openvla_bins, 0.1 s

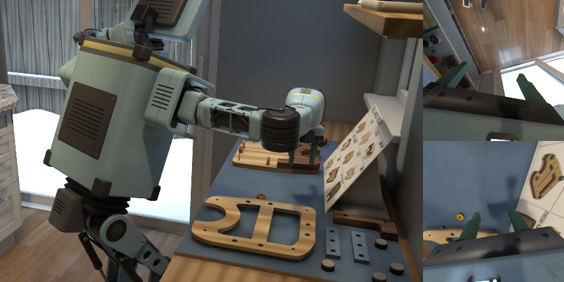R 295 65 1424, -4 94 33, 99 -1 15, 60. L -248 -285 1940, -6 94 34, -72 -27 63, 110. Base. Camera 638, 5 -94 -33

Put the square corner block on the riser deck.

128 128 128 128 128 128 139 128 128 128 128 128 128 255 129 129 128
